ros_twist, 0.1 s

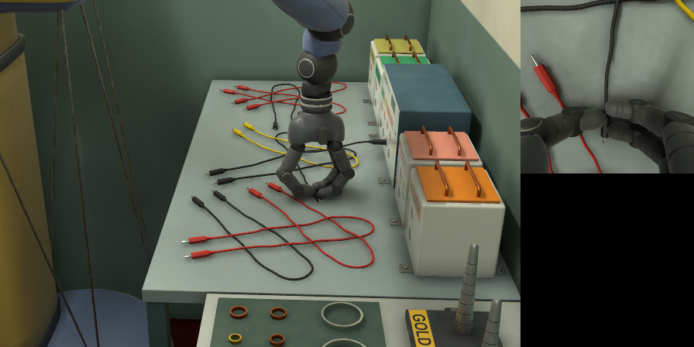R 652 -361 2, 2 -7 -100, 96 28 0, 1, tips 0 -14 157, 15 7 159, -15 11 159. Base. Camera 604 -1704 682, -4 90 -43, 100 5 0

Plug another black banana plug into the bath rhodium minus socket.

twist: {linear: {x: 0.004, y: 0.000, z: 0.138}, angular: {x: 0.03, y: 0.00, z: 0.07}}
gripper: {position: 0.000}
thumb: {thumb_x: 0.000, thumb_y: 0.000, thumb_z: 0.000}
index: {index_x: 0.000, index_y: 0.000, index_z: 0.000}
middle: {middle_x: 0.000, middle_y: 0.000, middle_z: 0.000}
cmd_vel: {linear: {x: 0.000, y: 0.000}, angular: {z: 0.00}}
